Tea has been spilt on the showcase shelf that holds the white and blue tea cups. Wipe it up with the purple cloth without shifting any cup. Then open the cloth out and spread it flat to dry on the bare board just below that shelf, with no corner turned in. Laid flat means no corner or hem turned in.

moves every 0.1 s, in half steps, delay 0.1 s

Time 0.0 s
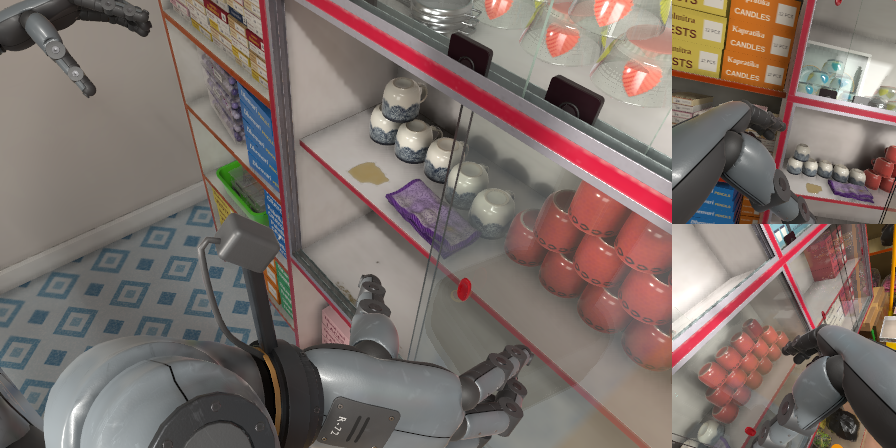C547 R522583298540547579584515448096t517487622i529606624m506607625r482607621e501609205 L430583401583550476453539421096t517513622i529394624m506393625r482393621e336647382

hold
R500502500 L500502500
R500508500e500508500 L500508500e500508500
R500518500e500518500 L500518500e500518502
R500526500e500528500 L500526500e500528502
R500532500e500534502 L500534500e500534502
R500542500e500542500 L500542500e500542500
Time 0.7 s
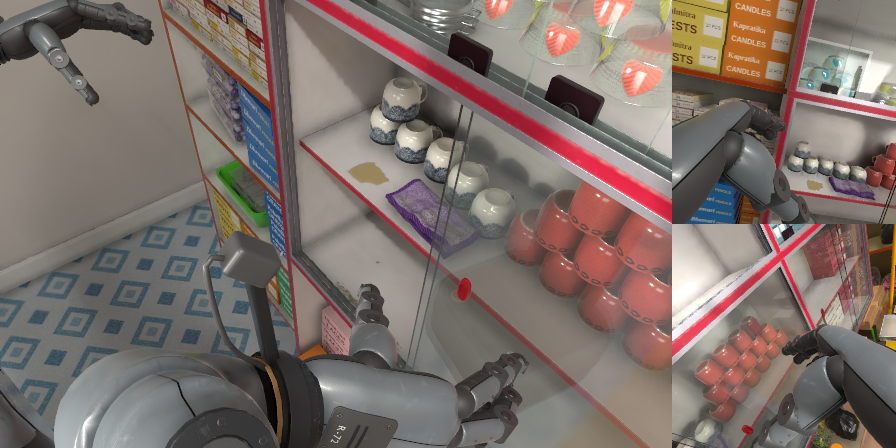C547 R522587298540547579584515449096t517487622i529606624m506607625r482607621e501613205 L430587401583550476453539421096t517513622i529394624m506393625r482393621e336650382

R500548500e498548498 L500548500e499548496
R500552500e498550498 L500550500e498548492
R500546500e498544498 L500546500e499544496
R500542500e500542500 L500544500e500542498
R500540500e500542500 L500542500e500542500
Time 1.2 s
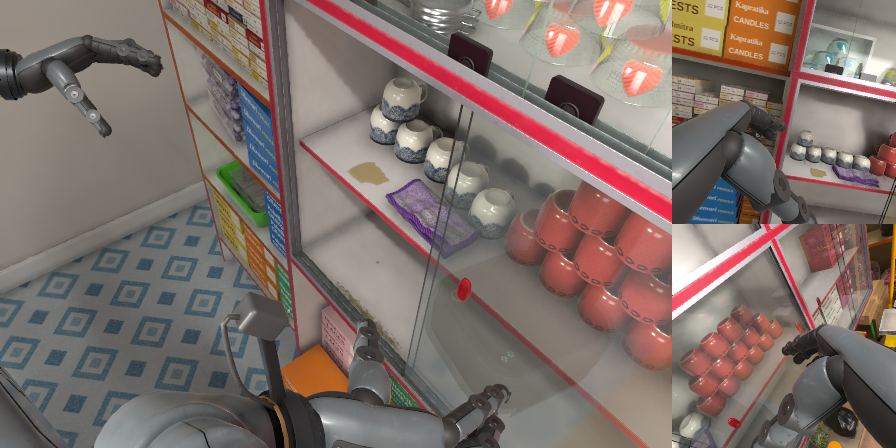C547 R522600298540547579584515448096t517487622i529606624m506607625r482607621e501626205 L430600401583550476453539421096t517513622i529394624m506393625r482393621e335663381

R500542500e500542500 L500542500e500542500
R500542500e500542500 L500542500e500542500
R500540500e500540500 L500538500e500540502
R500540500e500542500 L500540500e500540500
R500538500e500540500 L500540500e500540500
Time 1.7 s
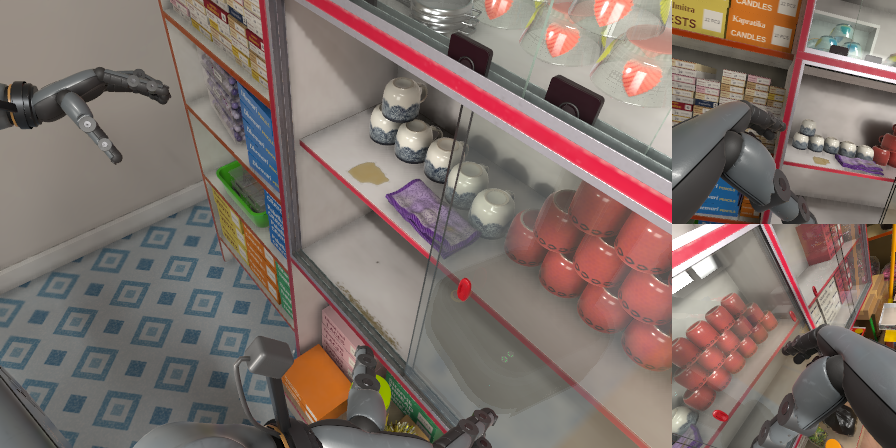C547 R522612298540547579584515448096t517487622i529606624m506607625r482607621e501637205 L430612401583550476453539421096t517513622i529394624m506393625r482393621e335675381

R500536498e500538500 L500538500e500538502
R500540500e500540500 L500538500e500540502
R500544500e500542500 L500542500e500542498
R500540500e500540500 L500540500e500540500
R500538500e500540500 L500540500e500540500
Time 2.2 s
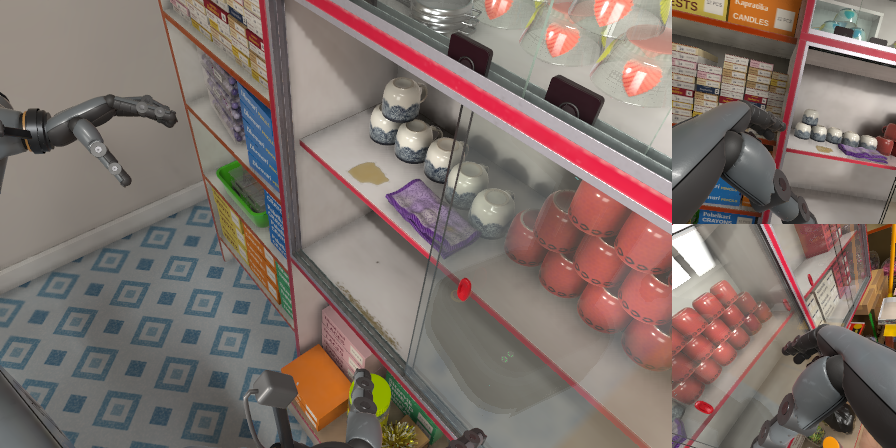C547 R522623298540547579584515448096t517487622i529606624m506607625r482607621e501649205 L430623402583550476453539421096t517513622i529394624m506393625r482393621e335686381

R500538500e500538500 L500536500e500538502
R500538500e500538500 L500538500e500538500
R500538500e500538500 L500538500e498538500
R500538500e500538500 L500538500e500538500
R500536500e500536500 L498536500e500538502
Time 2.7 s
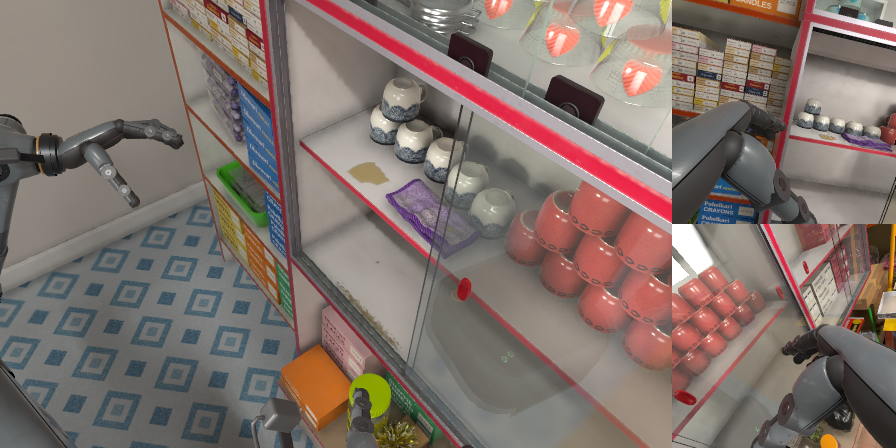C547 R522634298540547579584515448096t517487622i529606624m506607625r482607621e501660205 L430634402583550476453539421096t517513622i529394624m506393625r482393621e335697381

R500538500e500540500 L500538500e500540500
R498538500e500540500 L500538500e500538500
R500536500e500536500 L500538500e500536500
R500536500e500536500 L500536500e498536502
R500534500e502536502 L500532500e501534506
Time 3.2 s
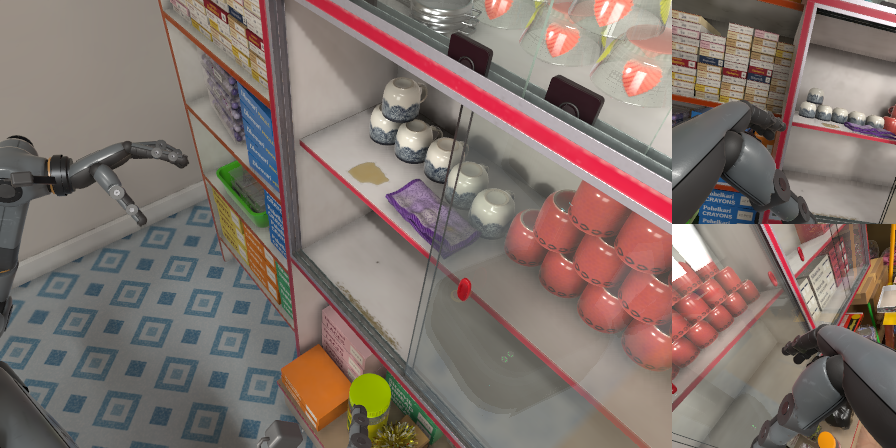C547 R522645298540547579584515449096t517487622i529606624m506607625r482607621e501670205 L430645402583550476453539421096t517513622i529394624m506393625r482393621e335708381

R500526500e505528503 L500526500e502528510
R500516500e502518502 L500518500e501520506
R500508500
hold
hold
